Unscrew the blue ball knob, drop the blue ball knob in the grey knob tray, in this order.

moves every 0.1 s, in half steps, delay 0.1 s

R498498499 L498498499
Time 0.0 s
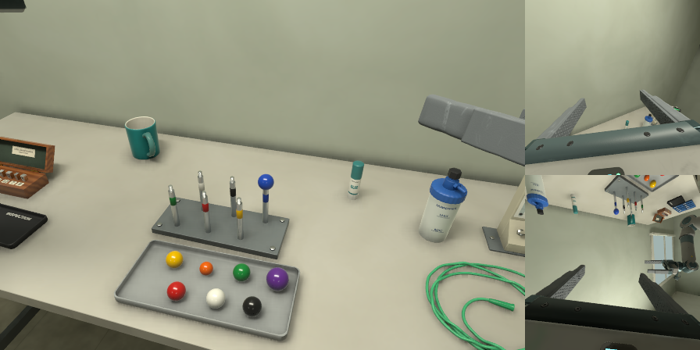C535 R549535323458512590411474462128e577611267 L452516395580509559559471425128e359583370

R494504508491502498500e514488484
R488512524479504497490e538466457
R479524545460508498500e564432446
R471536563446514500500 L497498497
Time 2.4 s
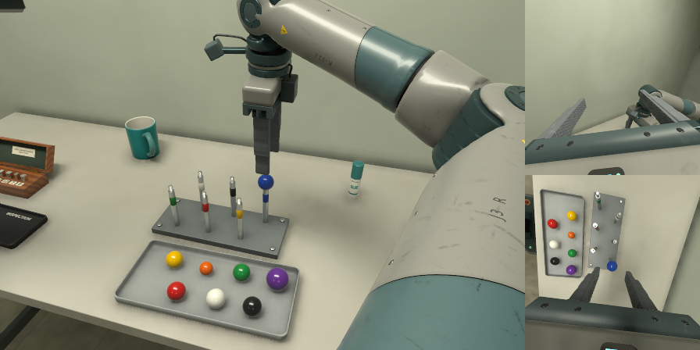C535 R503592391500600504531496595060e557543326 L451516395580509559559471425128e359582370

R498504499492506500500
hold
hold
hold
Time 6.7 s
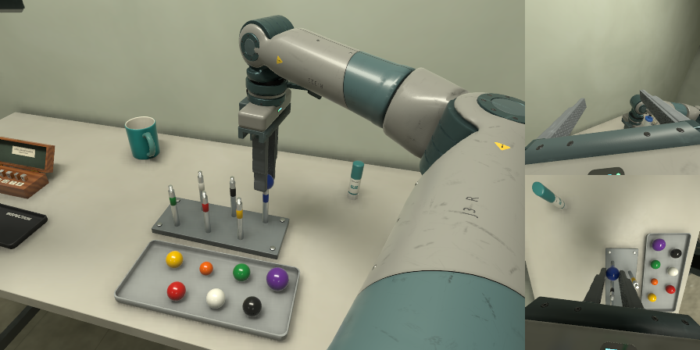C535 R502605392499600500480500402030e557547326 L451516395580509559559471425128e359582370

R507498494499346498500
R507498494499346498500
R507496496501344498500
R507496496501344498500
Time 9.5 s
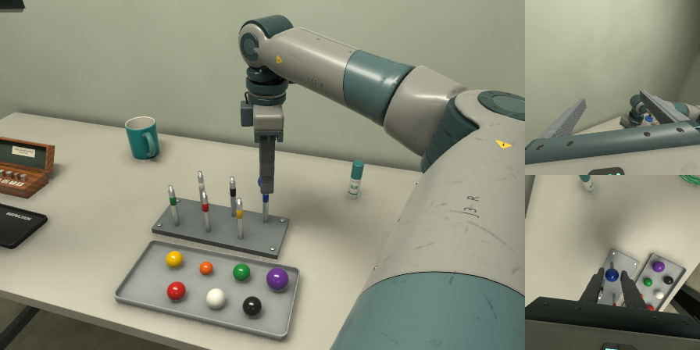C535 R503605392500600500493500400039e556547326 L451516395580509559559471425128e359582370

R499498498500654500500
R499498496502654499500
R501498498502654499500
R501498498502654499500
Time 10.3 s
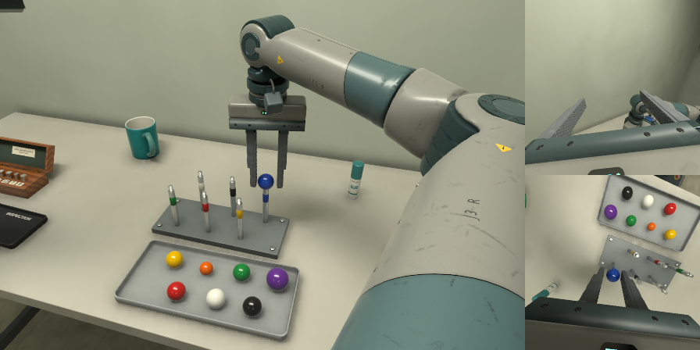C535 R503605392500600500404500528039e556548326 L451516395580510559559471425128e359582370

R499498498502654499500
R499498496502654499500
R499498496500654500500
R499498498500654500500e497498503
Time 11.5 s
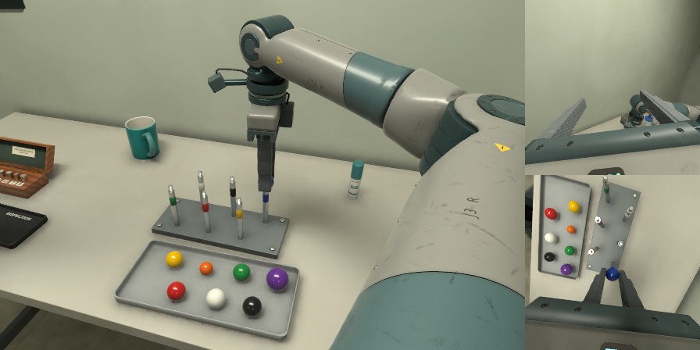C535 R503605392500600500498500600031e556547326 L451516395580510559559471425128e359582370

R499498496500346500500
R500498494500344500490
R500498494498346501500
R500498494498346501500
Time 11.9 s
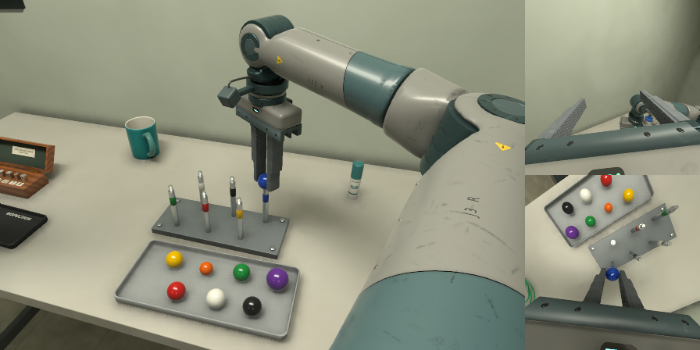C535 R503605392500600501425500566031e557547326 L451516395580510559559471425128e359582370

R500498494498346501500
R500498494498344501500
R500498494498344499500
R502498493499344498500
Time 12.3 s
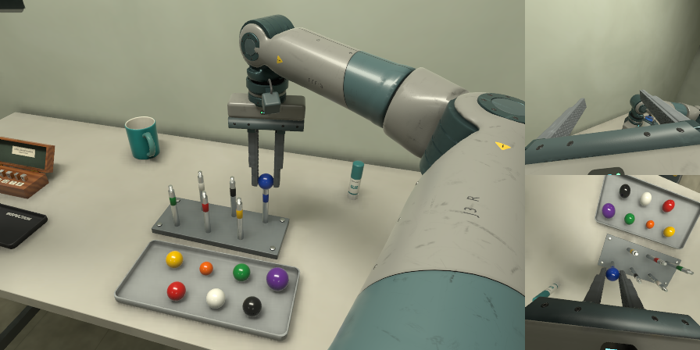C535 R503605392500600500401500489031e556547326 L451516395580509559559471425128e359582370

R502498493499344498500
R502498493499346498500
R502498493499346498500
R504498493499346498500
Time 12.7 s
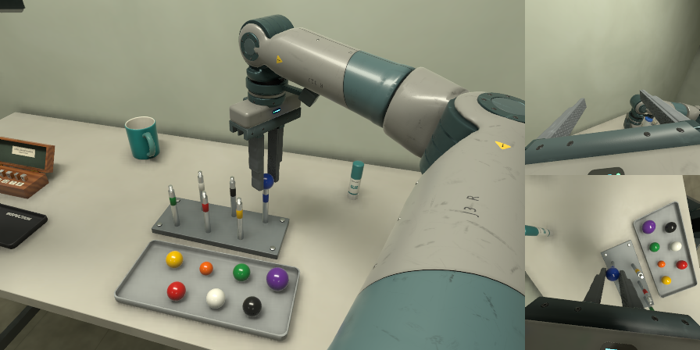C535 R502605392500600500442500419031e557547326 L451516395580509559559471425128e359582370

R504498493499344498500
R505498495499344498500
R505498495499344498500
R505498495499346498500
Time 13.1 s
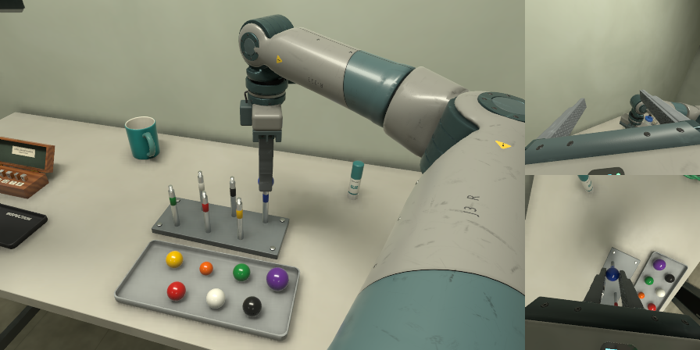C535 R502605392500600500522500402031e557547326 L451516395580509559559471425128e359582370

R505496495499346498500
R503496497499346498500
R503494497499344498500
R503494497499344498500
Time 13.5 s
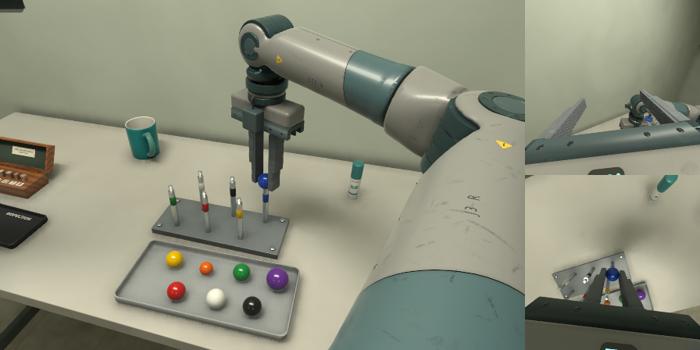C535 R502605392500600500587500450031e557547326 L451516395580509559559471425128e359582370

R503492497500346500500
R503492497500354500500
R503492497500392500500
hold
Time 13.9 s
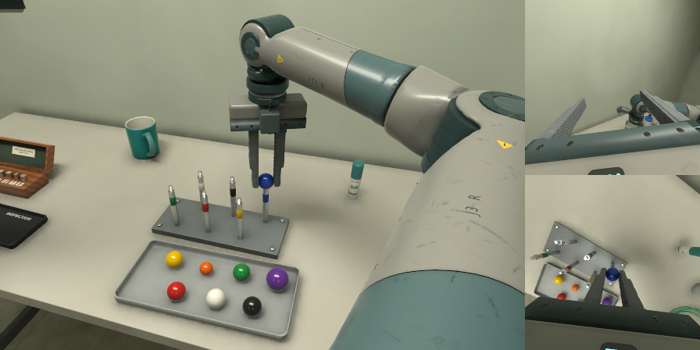C535 R503605392500600500596500526031e557547326 L451516395580510559559471425128e359582370

hold
hold
R501492498
hold
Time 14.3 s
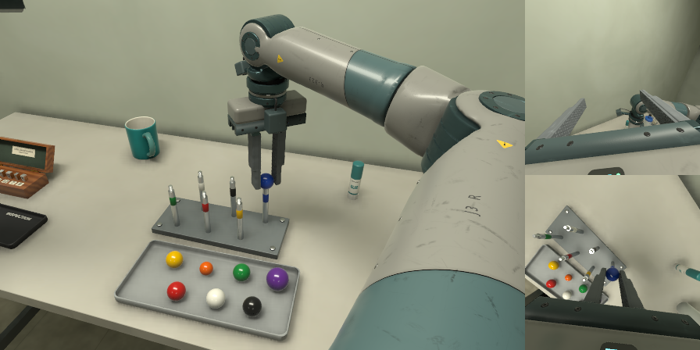C535 R503605392500600500593500537031e557547326 L451516395580510559559471425128e359582370

R501492498500502500515
R501494498500510500509
R501494498500526500500
R499502496500566500500
R499504498500604500500
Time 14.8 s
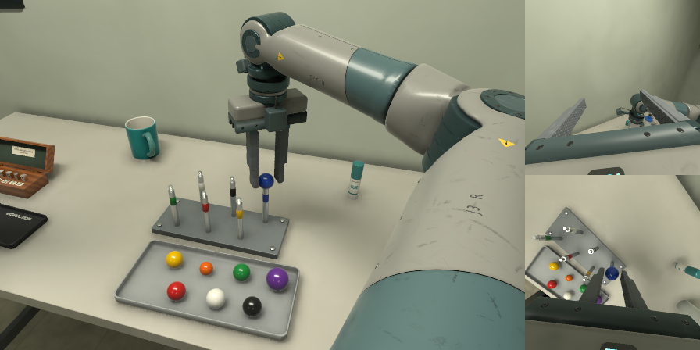C535 R503604392500600500595500530040e557546326 L451516395580509559559471425128e359582370

R499502498500634500500
R499500498500648500500
R499498496500652500500
R499498496500654500500
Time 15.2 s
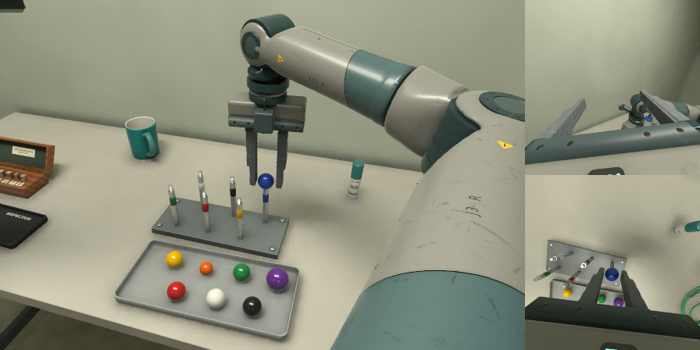C535 R503605392500600500592500462040e557547326 L451516395580510559559471425128e359582370

R499498498500654500500
R501498498500654500500e498496501
R501498498502654499500
R501498498502654499500
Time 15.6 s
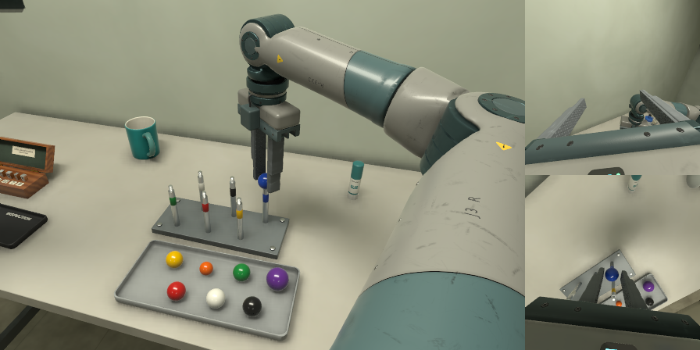C535 R503605392500600500534500406040e557546326 L451516395580510559559471425128e359582370

R499498498500654500500
R499498498500654500500
R499498498500654500500
R499498496500654500500
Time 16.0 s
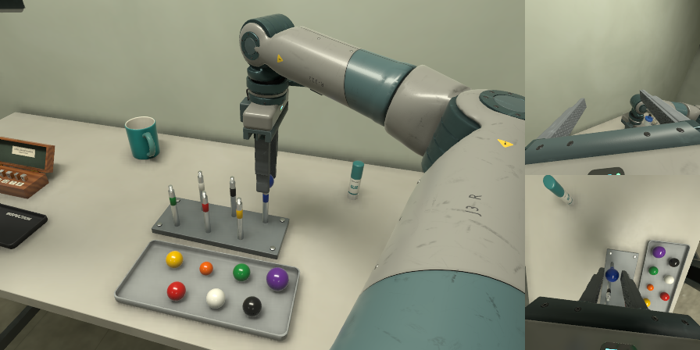C535 R503605392500600500453500412040e556546326 L451516395580509559559471425128e359582370

R501498496502654499500
R501498498502654499500
R501498498502654499500
R499498498500654500500
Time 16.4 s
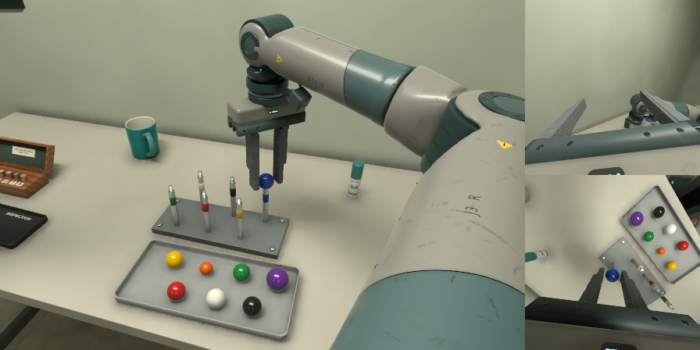C535 R503605392500600500406500466040e557547326 L451516395580510559559471425128e359582370

R499498498500654500500
R499498498500654500500
R499498498502654499500
R499498498502654499500
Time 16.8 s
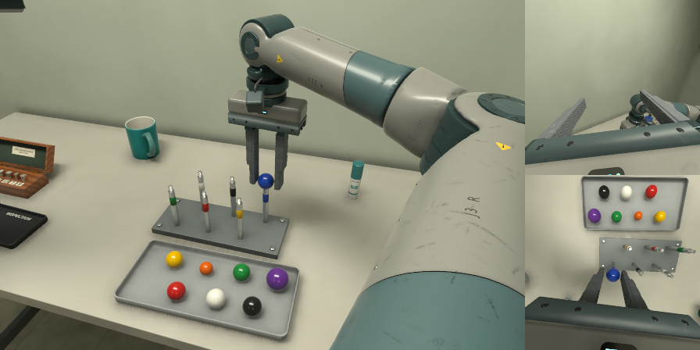C535 R503605392500600500417500556040e556547326 L451516395580510559559471425128e359582370

R499498498502654499500
R499498498500654500500
R499498498500654500500e497500503
R501498496500644500500
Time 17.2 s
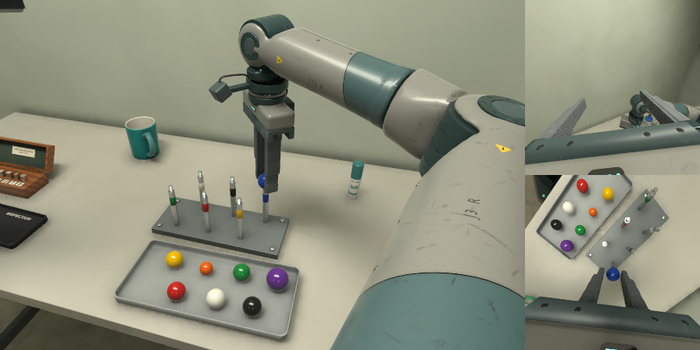C535 R503605392500600500486500599040e556548326 L451516395580509559559471425128e359582370

R501498496
R501498496500536500485
R499498498500460500500
R499498496500404500500
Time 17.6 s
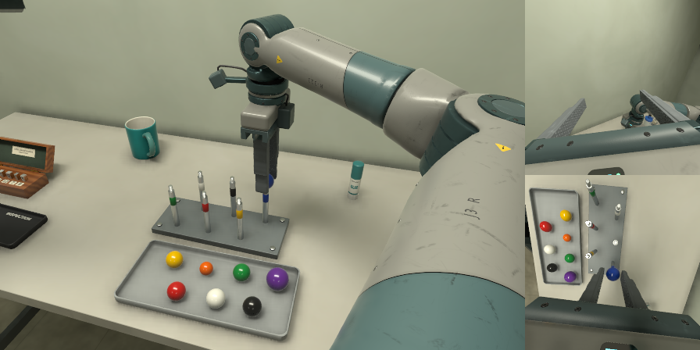C535 R503605392500600500534500594031e556547326 L451516395580510559559471425128e359582370

R499498496500368500500
R499498496498352501500
R498498494498346501490
R498498494498344501500
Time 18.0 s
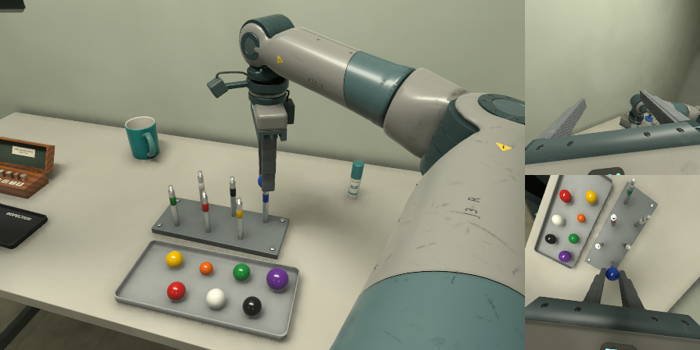C535 R503605392500600500468500595031e556547326 L451516395580510559559471425128e359582370

R498498494498344501500
R500498494498344501500
R500498492498344499500
R500498492498344499500
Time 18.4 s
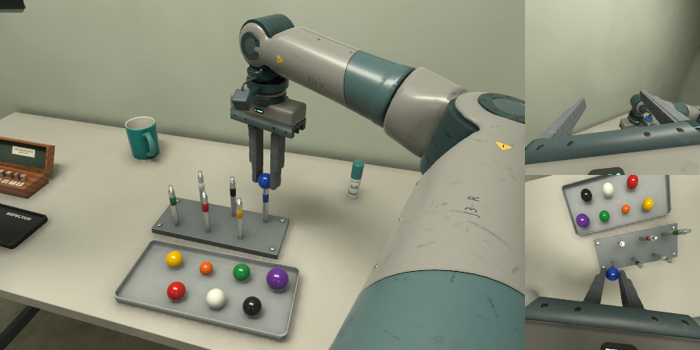C535 R503605392500600501408500540031e557547326 L451516395580510559559471425128e359582370

R500498492498344499500
R502498491498344499500
R502498491498344499500
R502498493499344498500
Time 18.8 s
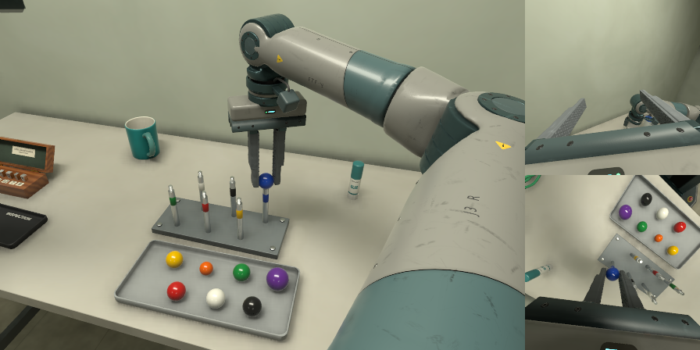C535 R502605392499600501409500459031e557547326 L451516395580510559559471425128e359582370

R504498493499344498500
R504498493499344498500
R504498493499344498500
R505498495499344498500
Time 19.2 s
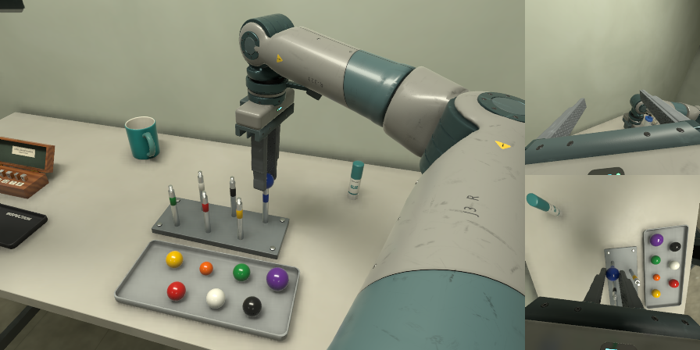C535 R502605392499600500460500408031e557547326 L451516395580509559559471425128e359582370

R505498495499344498500
R505498495499344498500
R505496497499344498500
R505496497499344498500
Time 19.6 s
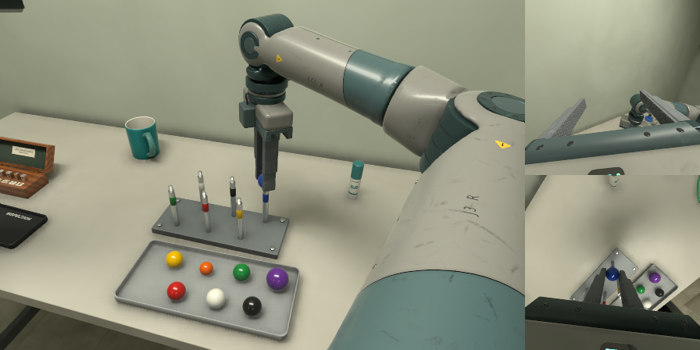C535 R502605392500600500550500414031e556547326 L451516395580509559559471425128e359582370

R505494497500346500500
R503494497500346500500
R503492497500346500500
R503492497500352500500
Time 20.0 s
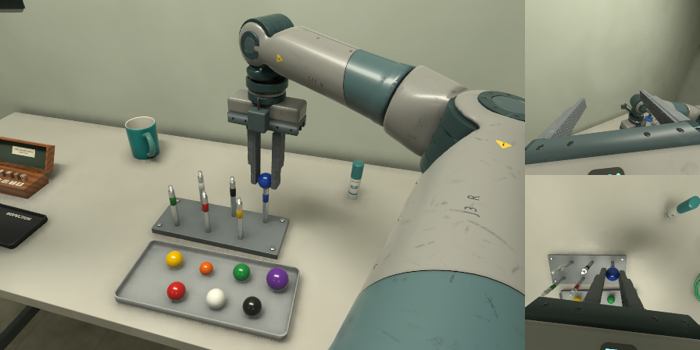C535 R502604392500600500598500479031e556547326 L451516395580509559559471425128e359582370

R503492497502390499500
R501492498
hold
R501492498500492500500
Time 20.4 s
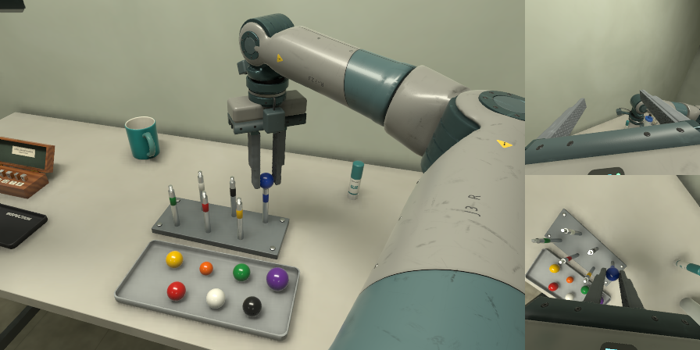C535 R503604392500600500594500535031e557546326 L451516395580510559559471425128e359582370

hold
hold
hold
R501494498500510500515
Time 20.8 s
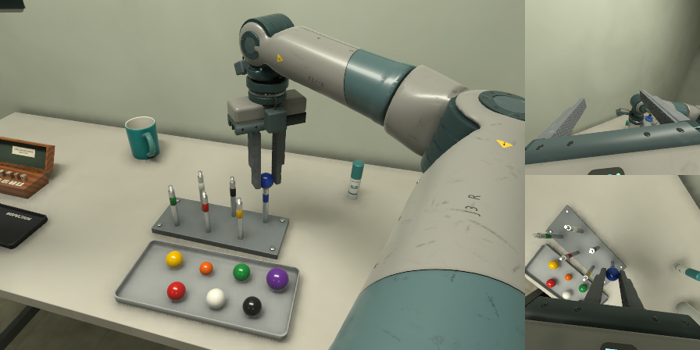C535 R503604392500600500593500537031e557546326 L451516395580510559559471425128e359582370

R501494498500528500509
R499500496500566500500
R499504498500604500500
R499504498502634499500
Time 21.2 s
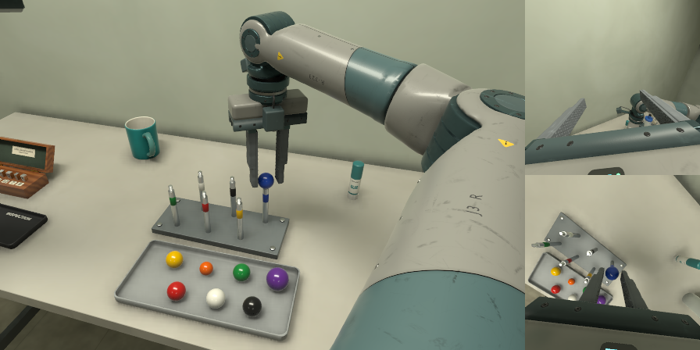C535 R503604392500600500599500511040e557546326 L451516395580509559559471425128e359582370

R499502498502648499500
R499500496500652500500
R499498498500654500500e495500503
R499498498500654500500
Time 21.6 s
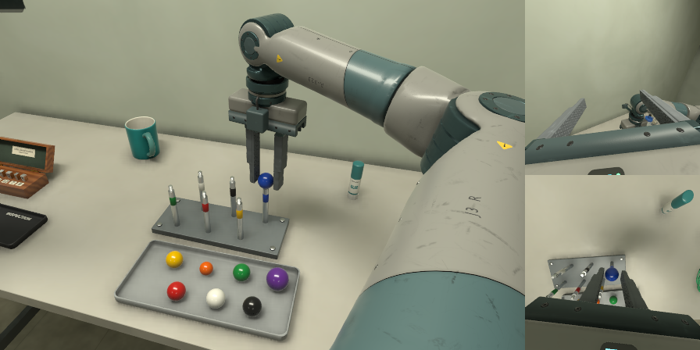C535 R503604392500600500576500435040e556547326 L451516395580510559559471425128e359582370

R499498498500654500500
R501498498502654499500
R501498498502654499500
R501498498502654499500
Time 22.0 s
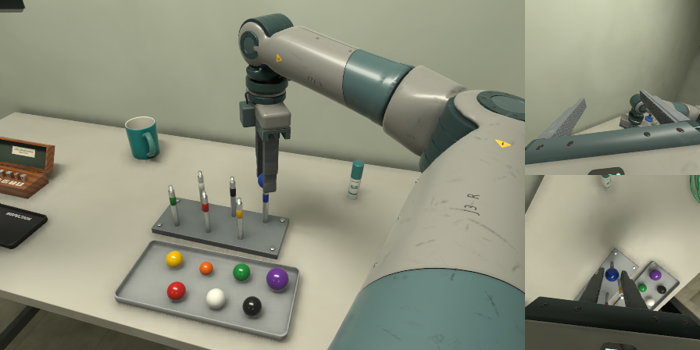C535 R503604392501600500503500400040e556547326 L451516395580509559559471425128e358582370

R499498496502654499500
R499498496501654502500e498498501 Le502504501
R499498498501654502500
R501498498502654499500
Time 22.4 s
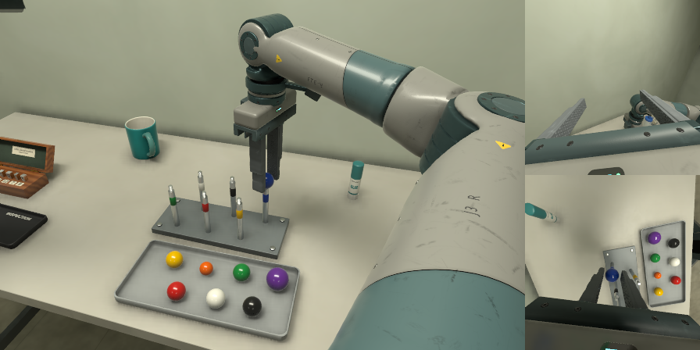C535 R503604392500600500428500431040e556547326 L451516395580510559559471425128e359582370

R501498498502654499500
R499498498500654500500
R499498498500654500500
R499498498500654500500
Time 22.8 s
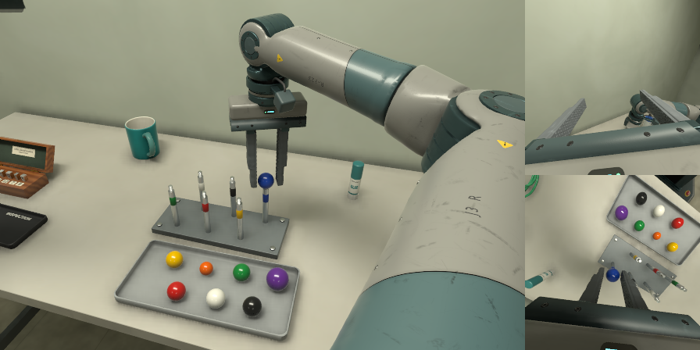C535 R503604392500600500400500507040e557547326 L451516395580510559559471425128e359582370

R499498496500654500500
R501498498502654499500
R501498498502654499500
R501498498500654500500
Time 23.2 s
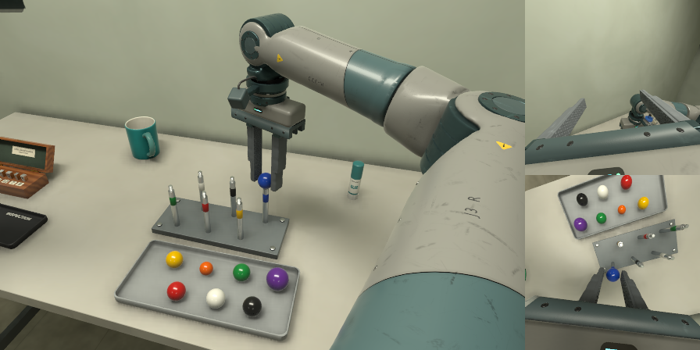C535 R503604392500600500438500579040e557547326 L451516395580509559559471425128e359582370

R499498498500654500500
R499498498500654500500
R499498498500644500500
hold
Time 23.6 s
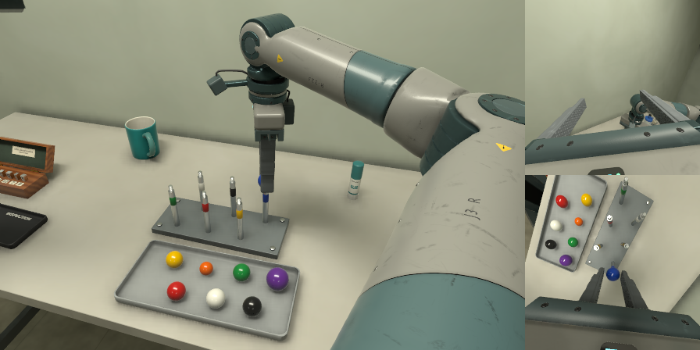C535 R503604392500600500517500599040e556547326 L451516395580510559559471425128e359582370

R499498496500536500484
R499498496500460500500
R499498496500404500500
R499498496500368500500
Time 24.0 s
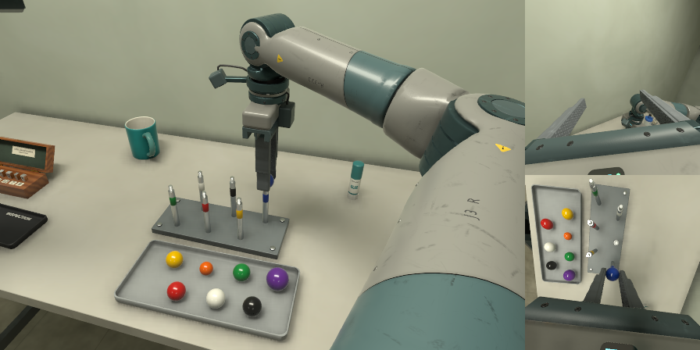C535 R503604392500600500517500599031e556547326 L451516395580510559559471425128e359582370

R499498496500352500500
R499498496500346500490
R498498494500344500500
R500498494500342500500
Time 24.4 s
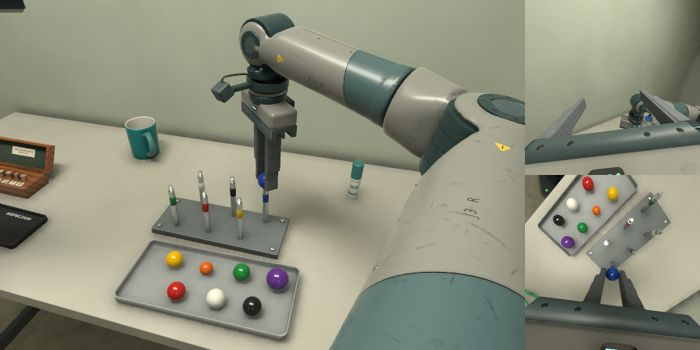C535 R503604392500600500450500587031e556547326 L451516395580510559559471425128e359582370

R500498494500342500500
R500498494498342501500
R500498494498344501500
R500498494498344499500
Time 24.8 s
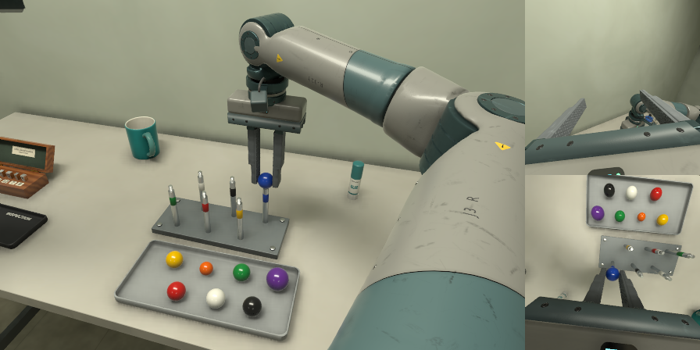C535 R503604392500600501400500510031e556547326 L451516395580509559559471425128e359582370

R502498493498344499500
R502498493498344499500
R502498493499344498500
R502498493499344498500
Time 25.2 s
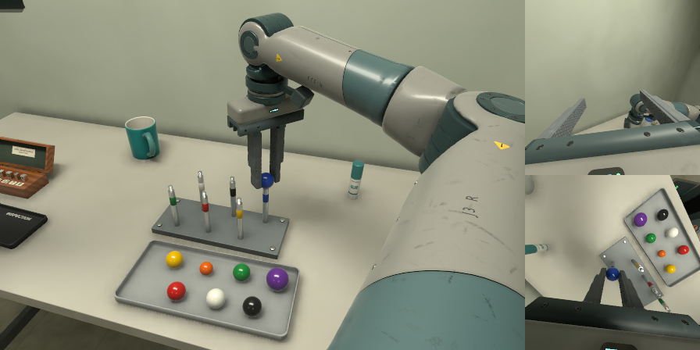C535 R502604392500600500426500433031e556547326 L451516395580509559559471425128e359582370

R504498493499344498500
R504498493499344498500
R505498495499344498500
R505498495499344498500
